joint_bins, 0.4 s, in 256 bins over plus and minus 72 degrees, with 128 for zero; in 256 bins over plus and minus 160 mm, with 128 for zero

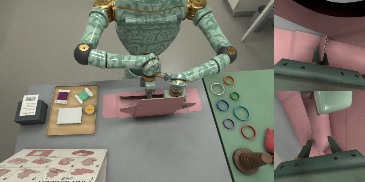R joints 106 20 -99 110 100 -97 31, 498 -32 72, 36 1 -93, 93 1 36, 55. L joints 91 27 -89 97 101 -103 104, 542 99 17, 20 2 -98, 2 -100 -2, 3. Torso joints 259. Base. Camera 883 -135 911, -44 4 -89, 7 100 2

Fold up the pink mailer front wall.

132 127 131 121 161 124 119 128 128 128 128 128 128 128 128 1 128 128 128 128
